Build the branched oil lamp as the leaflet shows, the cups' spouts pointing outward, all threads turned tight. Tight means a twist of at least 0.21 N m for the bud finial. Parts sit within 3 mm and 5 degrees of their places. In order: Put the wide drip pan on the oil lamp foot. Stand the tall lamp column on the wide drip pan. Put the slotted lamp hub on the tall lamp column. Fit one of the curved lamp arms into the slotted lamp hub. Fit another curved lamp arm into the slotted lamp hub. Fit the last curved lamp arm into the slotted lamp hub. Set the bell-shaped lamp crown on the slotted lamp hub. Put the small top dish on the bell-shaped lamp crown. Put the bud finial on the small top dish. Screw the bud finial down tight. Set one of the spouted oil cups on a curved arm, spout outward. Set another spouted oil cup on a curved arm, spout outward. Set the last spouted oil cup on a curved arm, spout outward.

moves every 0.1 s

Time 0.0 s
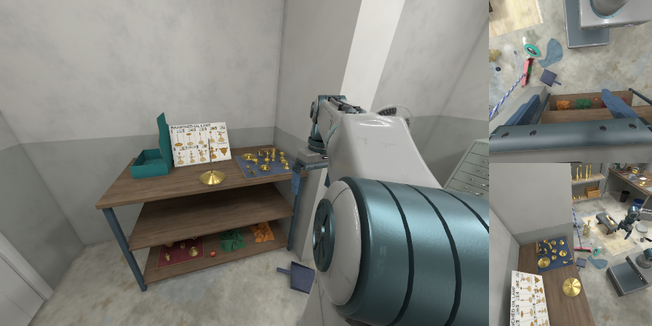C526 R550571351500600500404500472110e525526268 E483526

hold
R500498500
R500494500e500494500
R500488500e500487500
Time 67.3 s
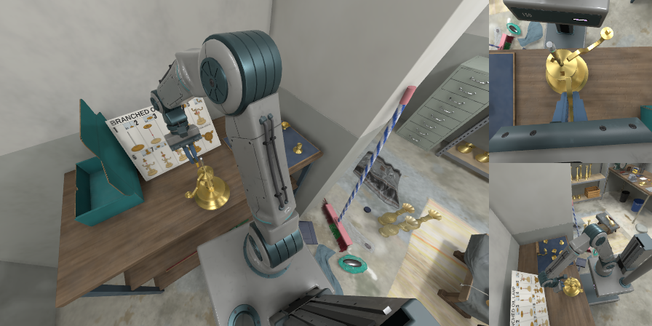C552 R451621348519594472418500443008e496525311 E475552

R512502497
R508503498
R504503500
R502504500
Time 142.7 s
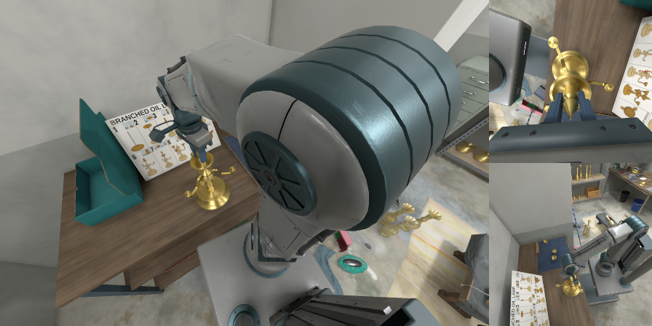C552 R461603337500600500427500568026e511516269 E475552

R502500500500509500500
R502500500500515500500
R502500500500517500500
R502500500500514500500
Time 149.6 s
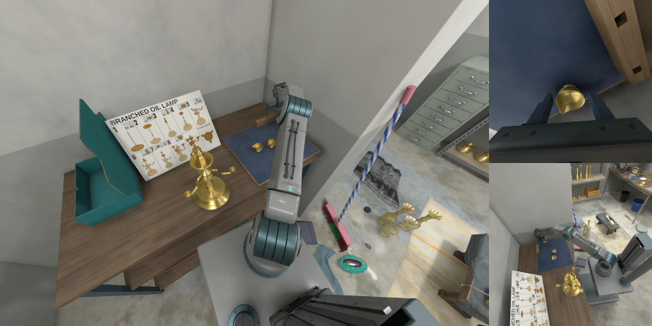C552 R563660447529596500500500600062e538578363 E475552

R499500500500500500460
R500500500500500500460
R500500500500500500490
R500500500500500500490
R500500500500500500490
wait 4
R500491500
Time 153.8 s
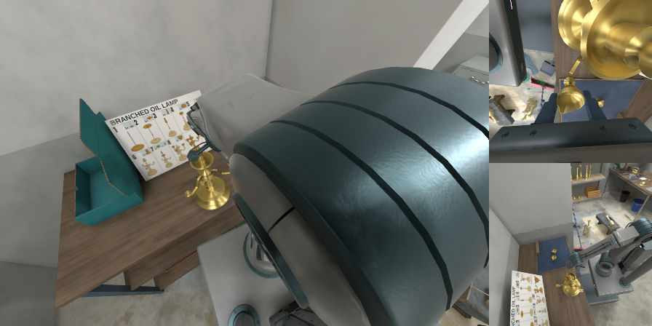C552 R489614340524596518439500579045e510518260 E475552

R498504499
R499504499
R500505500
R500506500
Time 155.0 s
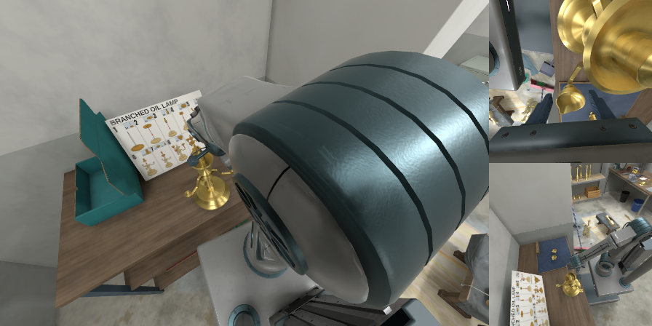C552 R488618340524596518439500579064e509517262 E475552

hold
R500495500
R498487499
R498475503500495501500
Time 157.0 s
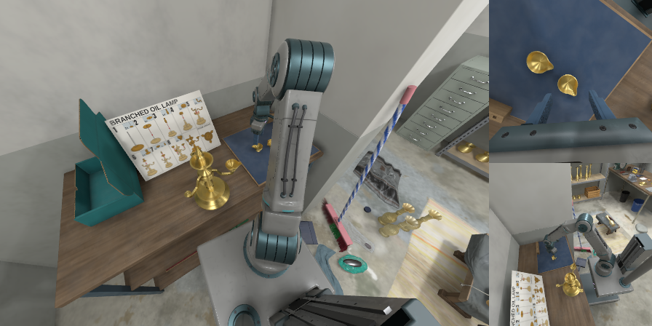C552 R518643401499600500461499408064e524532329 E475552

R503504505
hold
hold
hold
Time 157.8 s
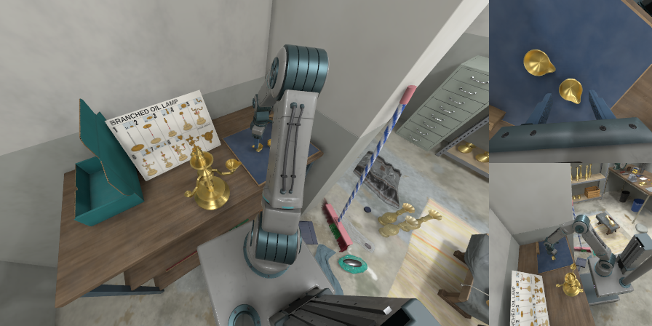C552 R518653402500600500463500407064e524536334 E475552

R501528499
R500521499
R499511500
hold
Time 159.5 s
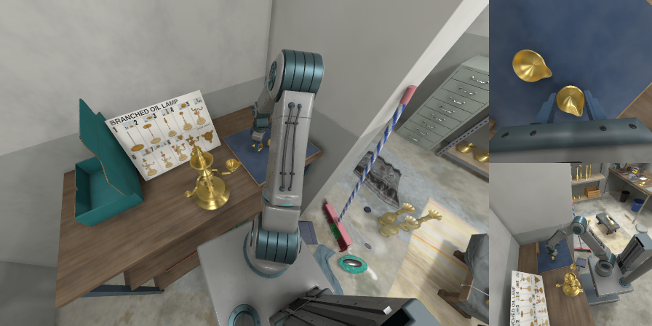C552 R518657401500600501463501407046e524539338 E475552

R497464489500497500500
R492455479500494500500
R488453466500491500500
R485456457500489500500
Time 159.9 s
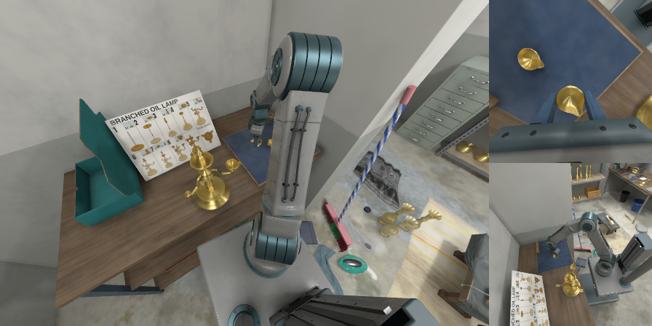C552 R514639391500600501473501404046e523529324 E475552

R484459454499488500500
R483459453499487500500
R483460453499487499500
R483459453499487499500
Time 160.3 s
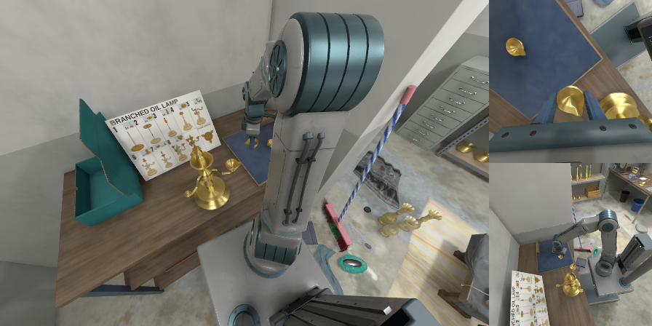C552 R507622371500600501491501400046e518519299 E475552

R483460453499487500500
R482460453499487500500
R478462453499487500500
R474466453499486500500
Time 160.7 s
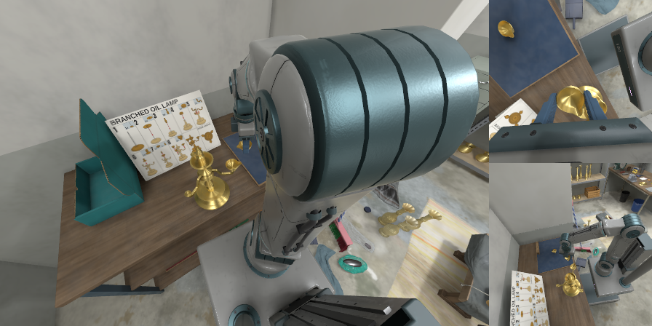C552 R498605351500600501510501401046e513516272 E475552

R469471454499485500500
R464476454499484500500
R459481455499484500500e501509461
R455484456499484501500e503508468
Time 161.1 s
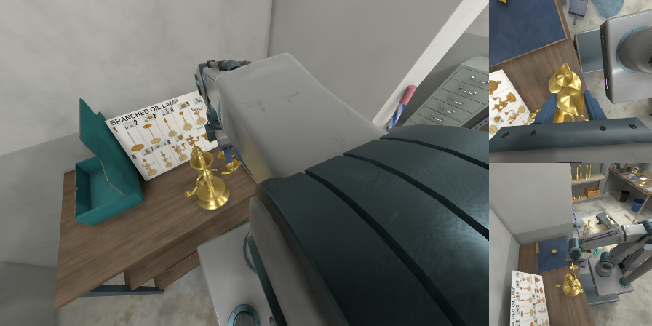C552 R482595332500600501533501405046e511519252 E475552

R452489458499483501500e505506479
R450495461499483501500e506502490
R451512467499485500500
R453528474500487501500
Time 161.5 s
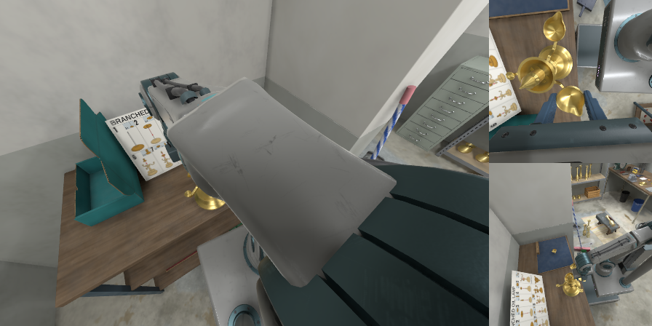C552 R461597317500600501554500416046e513521247 E475552

R457539479499489501500
R462540482499490501500
R471532487500492501500
R481521491500495502500
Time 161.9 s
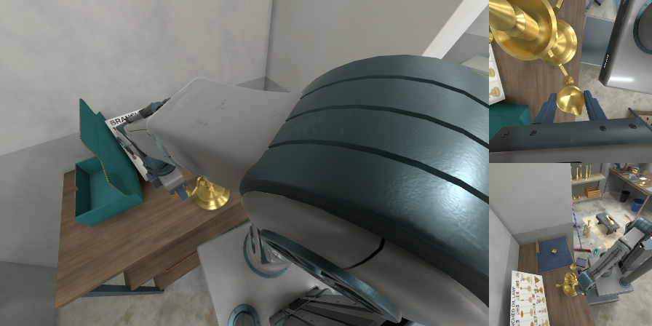C552 R447612310500600501564500423046e511517260 E475552

R491510495
hold
hold
R500500500
R501500501
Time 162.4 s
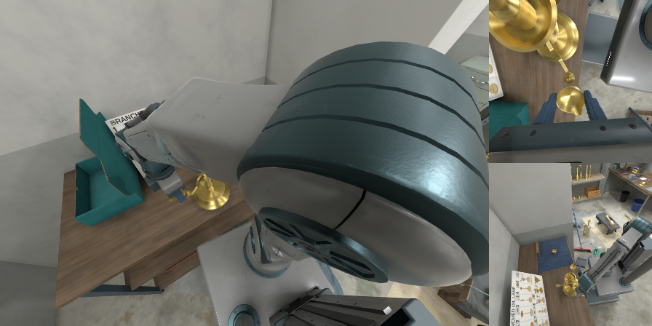C552 R446614309499600500565501424046e511517263 E475552

R506501507
R511502512500500499500
R510502511
R506502506
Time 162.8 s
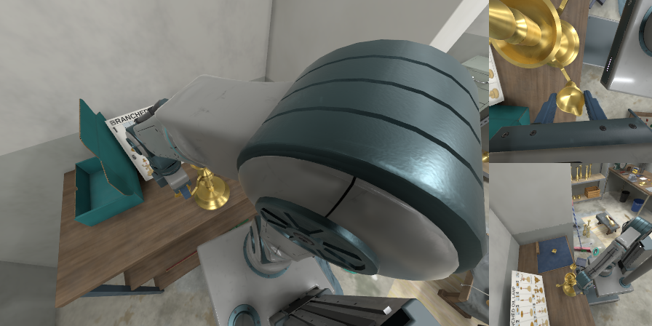C552 R449615313499600500565500424046e511517264 E475552

R503503503
R501504501
R500506500
R500506500
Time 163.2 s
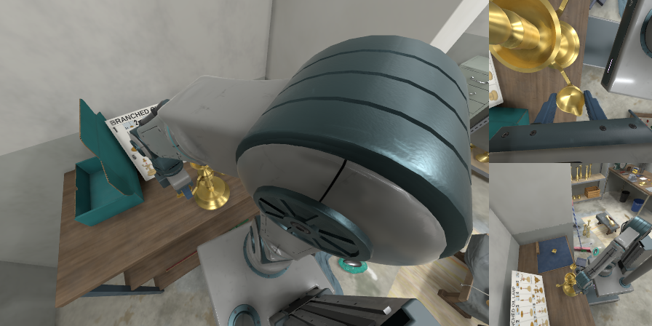C552 R450617314500600500565500424046e511517265 E475552

R500506500
R500506500
R500504500
hold
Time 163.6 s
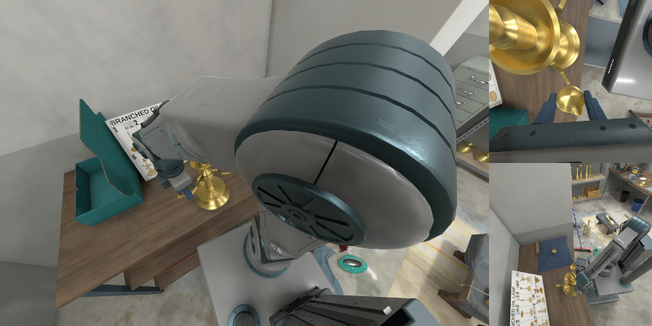C552 R449618314500600500565501424046e510517267 E475552

hold
R500500500
hold
hold
hold
R500500500
hold
hold
hold
R500500500500500500518
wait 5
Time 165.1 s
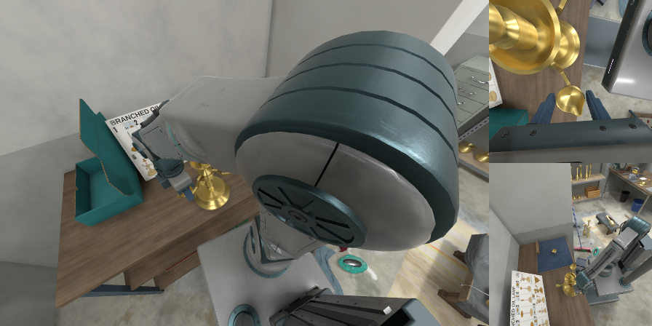C552 R450618314500600500565500424065e511517266 E475552

hold
hold
R500498500
R500492500
R502482501
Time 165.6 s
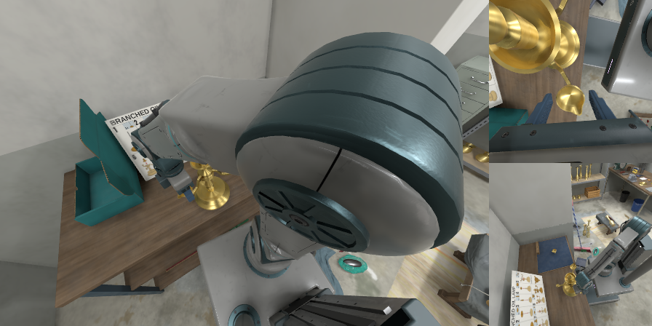C552 R450617314500600500565500424064e511517265 E475552

R509466504
R517453507
R524447510500499500500
R529449514
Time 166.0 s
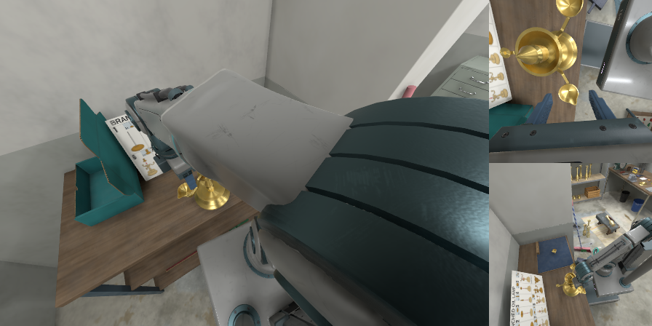C552 R455602316499600500565501424064e514519253 E475552

R537459518e503505482
R543473523e500503490
R542496532e498499506
R539516540500499499500e497494521
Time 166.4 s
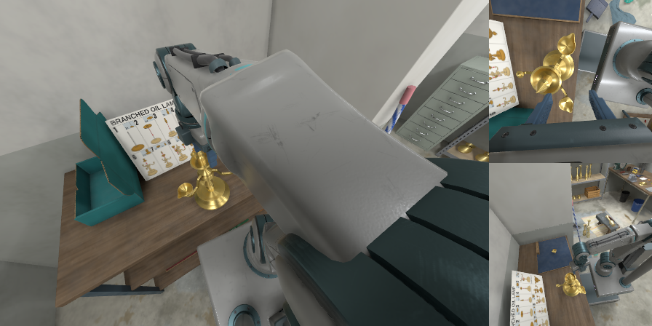C552 R472587326499600500565501424064e515520249 E475552

R536528545e496492531
R534530544
R534531545500500499500
R534531545
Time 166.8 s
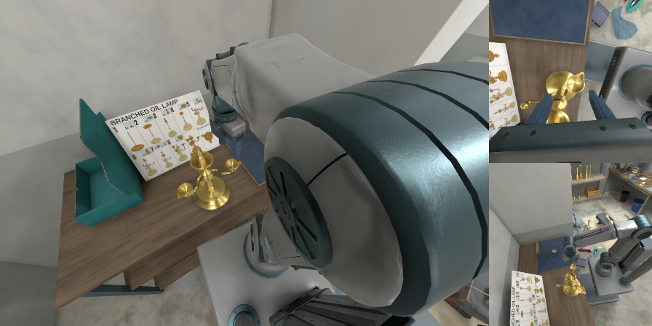C552 R488599344499600500566500425064e514517264 E475552

R533531545
R533530545501499500500
R533531546
R533531546
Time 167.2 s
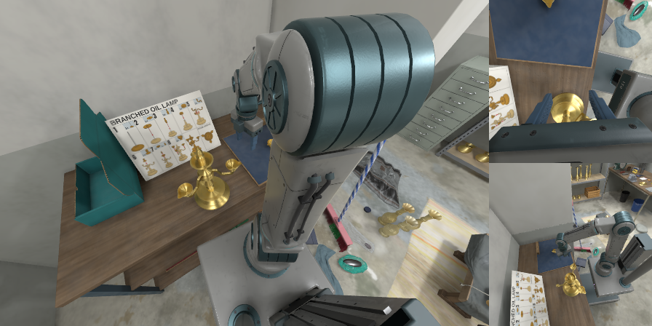C552 R500610361499600499567500426064e515516285 E475552

R533531545
R532531545501499500500
R533531545
R533531545
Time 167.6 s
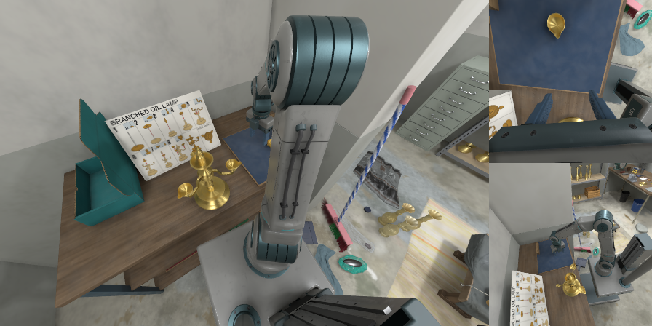C552 R516625382499600499568500426064e519521307 E475552

R533531545
R532531545
R531530545501499499500
R529528541
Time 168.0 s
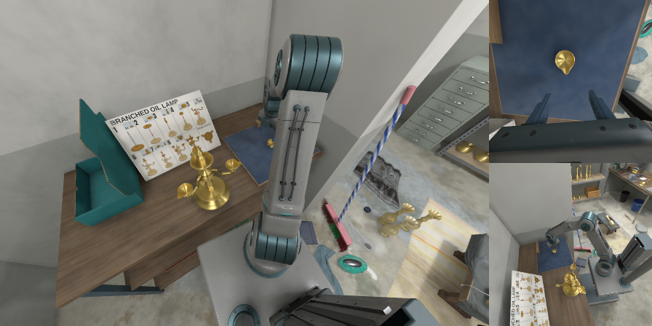C552 R530638400500600499568500427064e525531327 E475552

R522521530
R514513519
R506506509
hold
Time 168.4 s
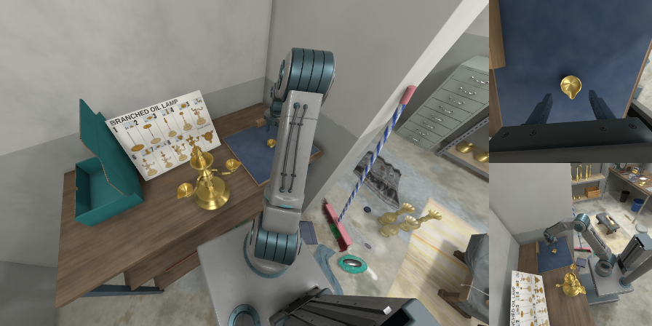C552 R537644409500600500568500427064e529537336 E475552

hold
hold
R499509500
R500519499
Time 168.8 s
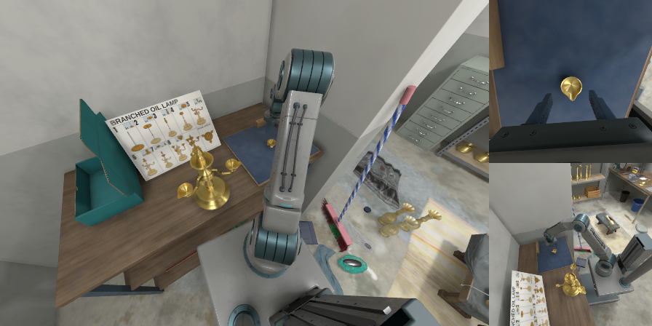C552 R537647409501600500568500427064e529538336 E475552

R500528499500500501500
R501531499
R500528499
R500521499
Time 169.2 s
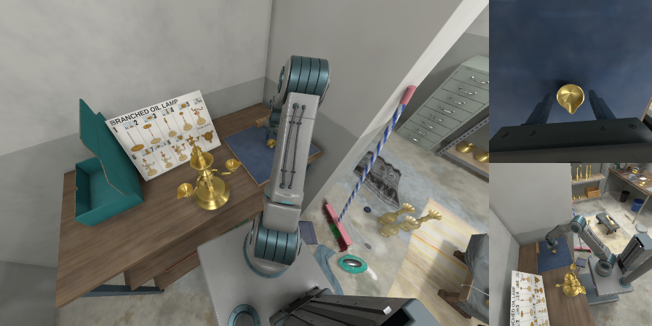C552 R537658409500600500568500427064e530543341 E475552

R500511500
hold
hold
R500499500500500500460
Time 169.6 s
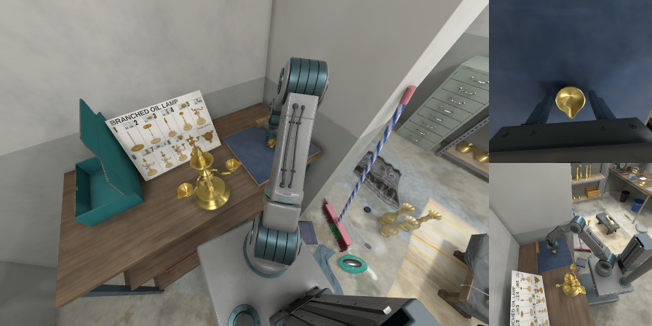C552 R537660409500600500568500427064e531544343 E475552

R500500500500500500460
R500500500500500500460
R500500500500500500490
R500500500500500500490
R500500500500500500490
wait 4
R500490500
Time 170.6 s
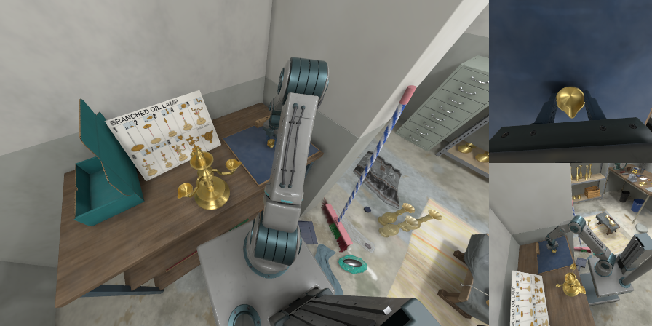C552 R537660409500600500568500427045e531544342 E475552

R498479499500501500500
R486467493500507500500
R471462486499515500500
R457465478499522500500
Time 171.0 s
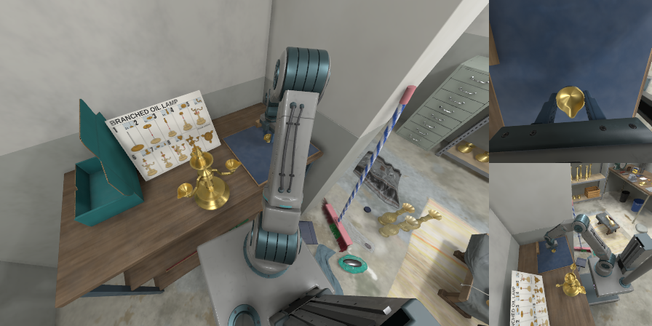C552 R531648406500600500560500420045e526537335 E475552

R450472474499527500500
R447476472499529500500
R445476472499529500500
R445476472500529500500
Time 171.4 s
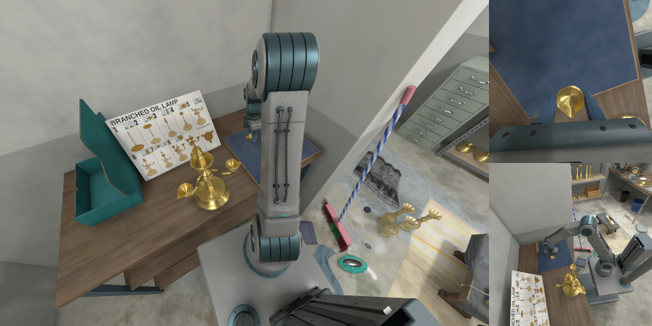C552 R506635393500600500517500402045e514528323 E475552

R446477472500529500500
R446477472499529501500
R445476473499529501500
R445476473500529500500
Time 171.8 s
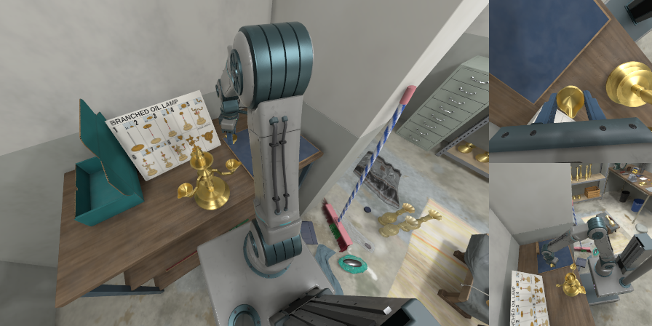C552 R482625382500600500475500403045e506523311 E475552

R446477472500530500500
R446477472499530501500
R446477473499529501500
R446479473500529500500
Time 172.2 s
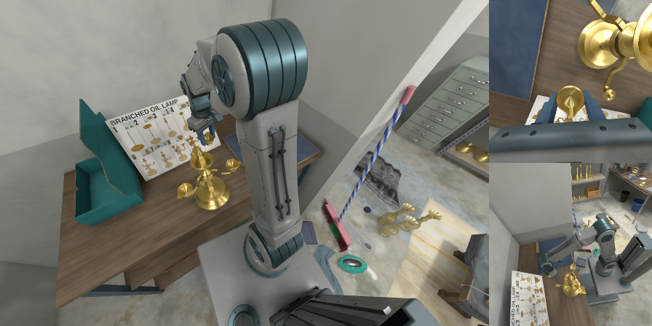C552 R461617372500600500440500420045e501521303 E475552

R449483475500527500500
R461493480500521501500
R475502487499514501500
R488504494499507501500
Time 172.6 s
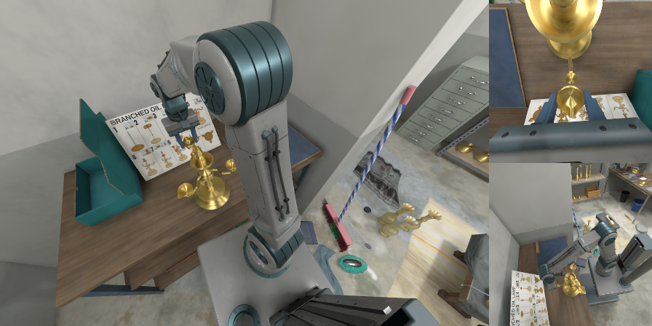C552 R444613363500600500418500443045e497521301 E475552

hold
hold
hold
R506501493
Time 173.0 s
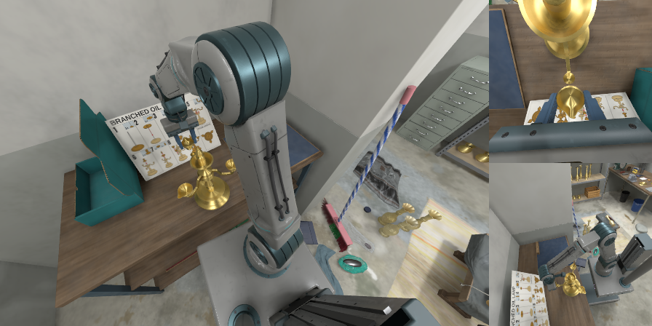C552 R443613363499600500417500444045e496521301 E475552

R511502487501500499500
R510502488
R505502494
R502504498
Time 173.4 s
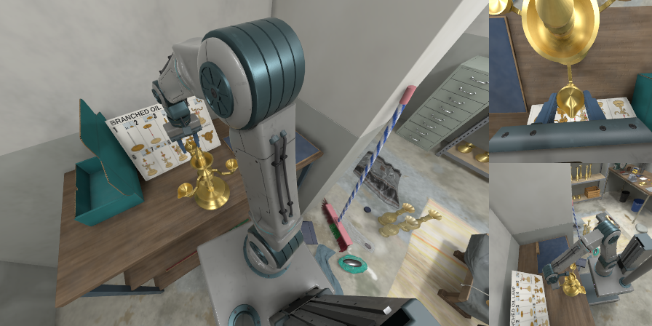C552 R447615359500600501417501444045e499520297 E475552

R501504499
R500505500
R500506500
R500507500
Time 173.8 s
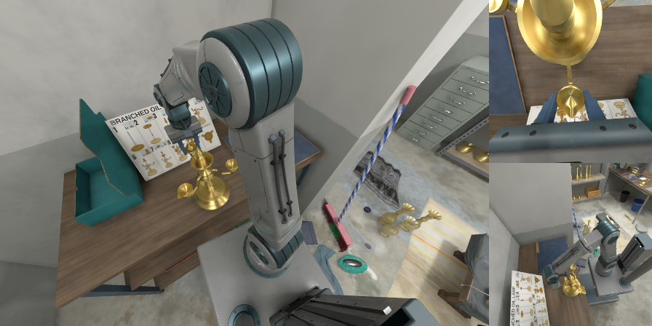C552 R447617359500600501417501444045e498520298 E475552

R501506500
R500503500
R500501500
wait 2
R500501500500500500519
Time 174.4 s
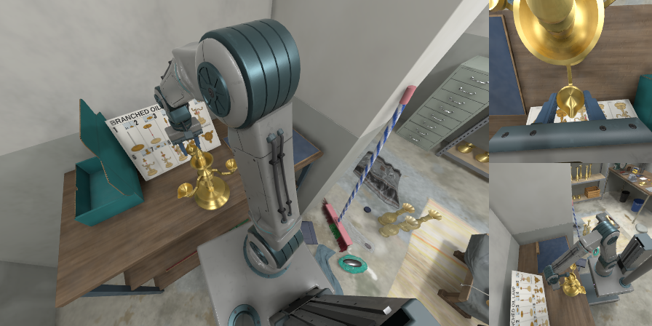C552 R447618359500600501417501444045e498520298 E475552

hold
hold
hold
R500496500
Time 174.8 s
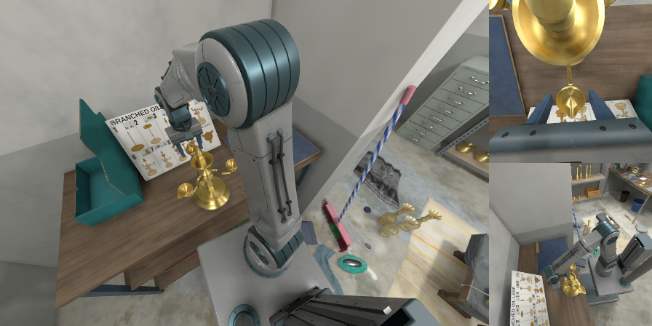C552 R447618359501600501417501444064e498520298 E475552

R500489500
R501478500
R501464500500500500503
R501455501500500500505
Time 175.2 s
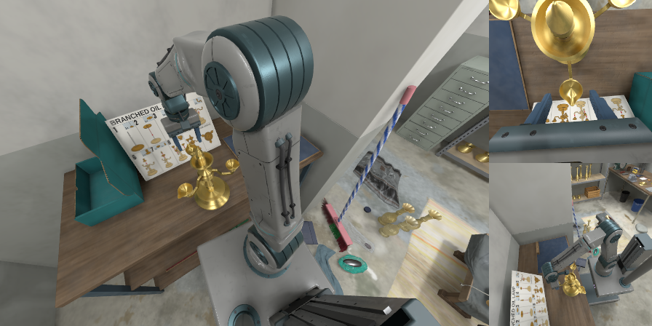C552 R447609359500600501417501444067e500519295 E475552

R502453502
R502460502
R501472501
R500485501
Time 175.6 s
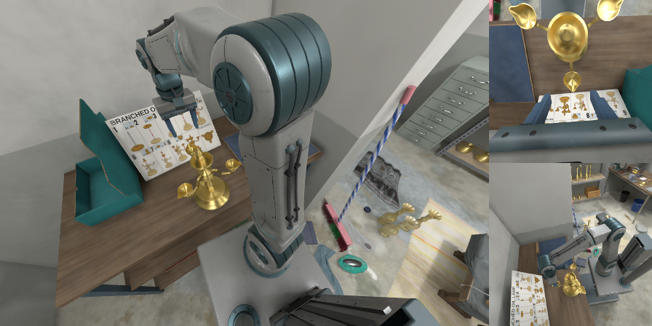C552 R448592359500600501417501444069e503518292 E475552

R500494501
hold
hold
hold
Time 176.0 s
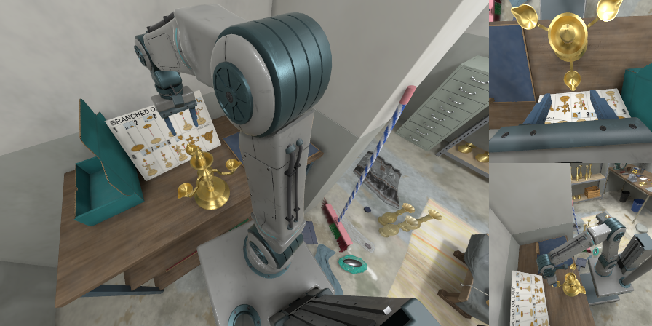C552 R448591359500600501417501444069e503518292 E475552

hold
hold
hold
hold
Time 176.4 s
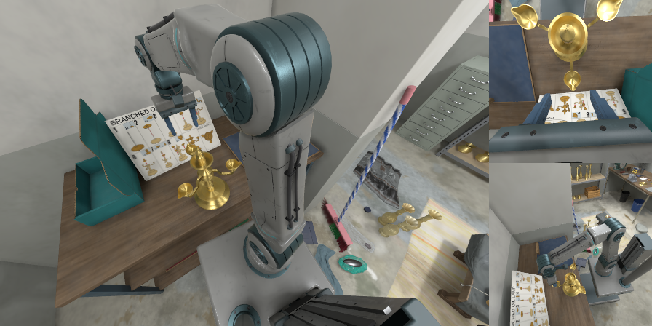C552 R448591359500600501417501444069e503518292 E475552

done
